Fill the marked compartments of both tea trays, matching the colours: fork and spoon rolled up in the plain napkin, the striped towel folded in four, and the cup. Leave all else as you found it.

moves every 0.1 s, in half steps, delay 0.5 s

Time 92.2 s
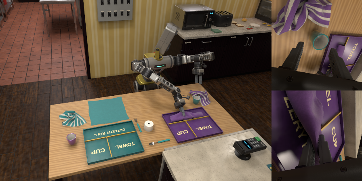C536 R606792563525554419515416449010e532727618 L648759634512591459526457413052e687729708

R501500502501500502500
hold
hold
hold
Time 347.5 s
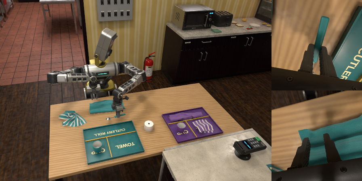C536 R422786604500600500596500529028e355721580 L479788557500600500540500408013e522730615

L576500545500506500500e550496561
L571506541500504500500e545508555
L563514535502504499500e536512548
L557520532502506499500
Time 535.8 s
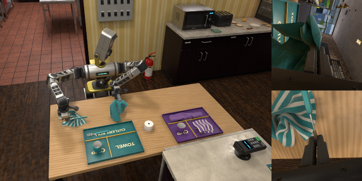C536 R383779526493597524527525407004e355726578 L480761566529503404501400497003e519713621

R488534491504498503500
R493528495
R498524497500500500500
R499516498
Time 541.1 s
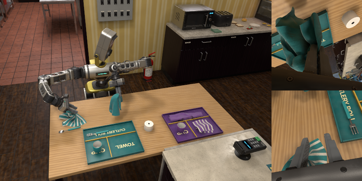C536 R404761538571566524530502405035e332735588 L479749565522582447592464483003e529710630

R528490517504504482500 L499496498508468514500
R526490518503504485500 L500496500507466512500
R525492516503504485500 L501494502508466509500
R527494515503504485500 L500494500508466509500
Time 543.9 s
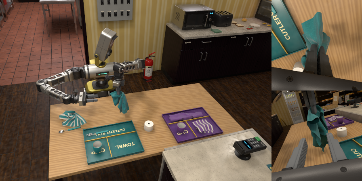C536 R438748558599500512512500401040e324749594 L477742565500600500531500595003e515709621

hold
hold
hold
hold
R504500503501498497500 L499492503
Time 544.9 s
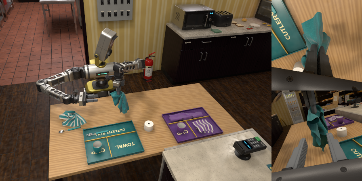C536 R438748559599499512512500401040e325749594 L477741565500600500532500595003e515709621

R525502516503492477500 L496444514e471464518
R525504516503492477500 L496444514e472470516
R526504518503490477500 L495444516
R523504517506490478500 L496444514e465472515
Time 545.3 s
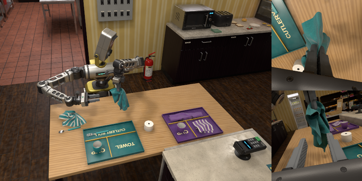C536 R443748562597485517517501402040e327752591 L476731567500600500532500595003e512704624

R522502515504492479500 L496450514e455462525
R519502514504494482494 L496454514e448458529
R516502512504496486500 L496464509e452468525
R508502507502496492500 L498476505e465480515
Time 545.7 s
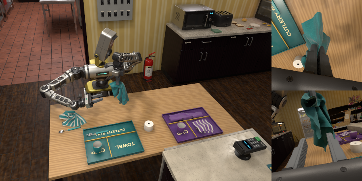C536 R448749565593471522523501403040e333761587 L475720570500600500532500595003e506697627

R504502503 Le482492508
R501500502499500498500 L500498500
hold
L500500500
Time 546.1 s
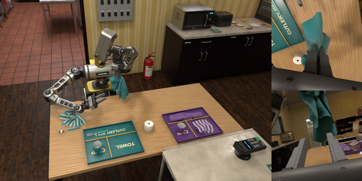C536 R452749568587458525528501404040e339768585 L474710573500600500532500595003e496690632

hold
hold
hold
hold
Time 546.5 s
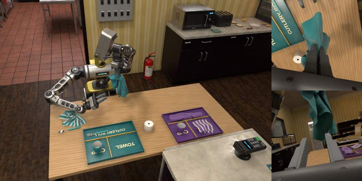C536 R452749569586456526529500404034e340769585 L474709573500600500532500595003e494689633

R505496502
R513490502
R522482506
R530474508
R535470510
R537468509
R535470510
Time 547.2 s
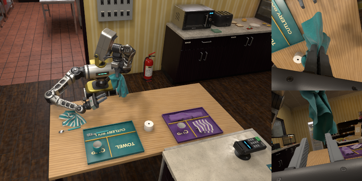C536 R454749569586456526529500404034e341769584 L474709573500600500532500595003e494689633

R534474511
R532480507
R529484507
R525486507
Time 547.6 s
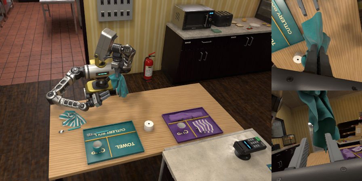C536 R462742571586456526529500404034e346768581 L474709573500600500532500595003e494689633

R522488506
R516490505
R511494503e510490494
Re501490497
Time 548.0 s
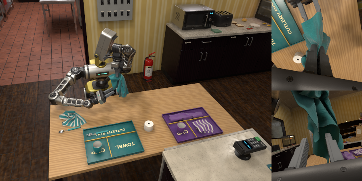C536 R469737573586456526529500404034e351768578 L474709573500600500532500595003e494689633

hold
R500500500
hold
R500500500500500500495
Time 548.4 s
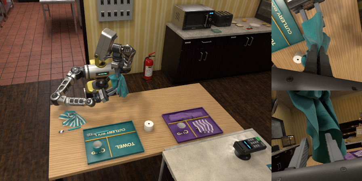C536 R472735574586456526529500404034e355767577 L474709573500600500532500595003e494688634

hold
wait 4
R500500500500500500495
hold
R500500500500500500495
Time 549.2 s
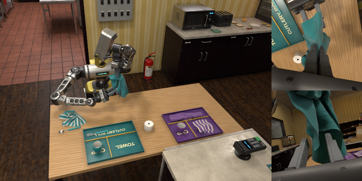C536 R472736574586456526529500404034e355767577 L474709573500600500532500595003e494688634

hold
R500500500500500500495
hold
R500500500500500500495
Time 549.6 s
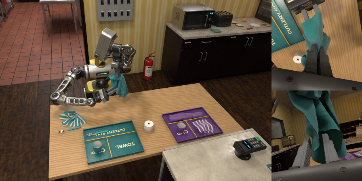C536 R472736574586456526529500404024e355767577 L474709573500600500532500595003e494688634

hold
hold
hold
R500500500500500500497
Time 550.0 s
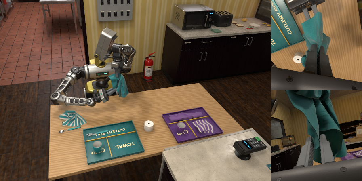C536 R472736574586456526529500404014e355767577 L474709573500600500532500595003e494688634

hold
R500500500500500500497
hold
hold
R501500502500500500504
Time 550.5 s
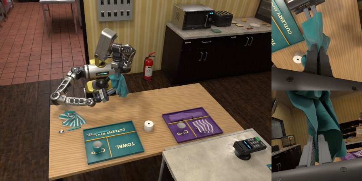C536 R472736574586456526529500404002e355767577 L474709573500600500532500595003e494688634

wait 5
R496494497500500504500 L504504500500498504500
R492486498498500508500 L510510501499494510500
R488476495496500514500 L519520505498492517500e564502517
R484468495495500519500 L525526509495490524500e590510521
R481462495494500522500 L531532510494488526500e599520525
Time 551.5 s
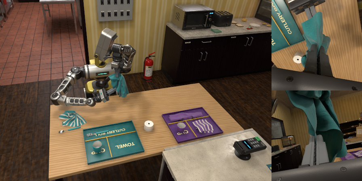C536 R472736574586456526529500404002e355767577 L474709573500600500532500595003e494688634

R478460494492500523500 L531532510495486528500
R478460494494500522500 L530530508495486528500
R480464493495500519500 L527528508494488526500
R485472494494500515500 L520520507497492520500e556530519
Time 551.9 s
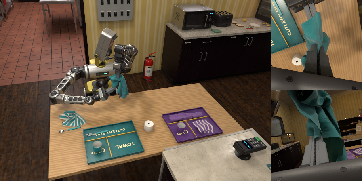C536 R469731573590465527529501404002e350757577 L478713574488599497526506596003e507689637

R491482496497500511500 L514512504498494513500e538526506
R495492498
L501502502
hold
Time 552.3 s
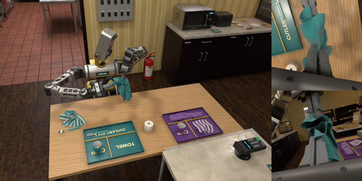C536 R465723572594479528529501404002e345740579 L484719576471595492516513598003e525694644

hold
L502500499
hold
hold
